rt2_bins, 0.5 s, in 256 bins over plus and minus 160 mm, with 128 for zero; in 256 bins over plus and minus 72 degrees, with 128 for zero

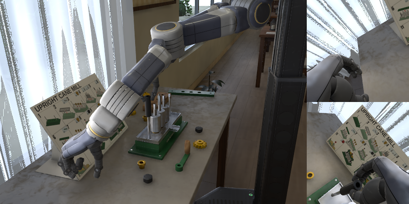R 429 211 234, 0 1 -100, 99 17 0, 16, tips 15 31 125, 23 62 126, 6 62 125, -10 43 56, -22 42 51. L 519 636 193, 0 0 -100, -100 0 0, 45, tips 15 -17 125, 24 -76 126, 6 -76 125, -10 -41 66, -21 -39 59. Base. Camera 241 1200 622, 15 -91 -37, -99 -15 -3

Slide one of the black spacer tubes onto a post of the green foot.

0 128 127 114 128 128 128 253 128 128 128 128 128 128 128 128 128 128 128 128 128 128 128 128 128 128 128 128 128 136 128 128 128 128 128 128 128 128 128 128 128 128 128 128 128 128 128 128
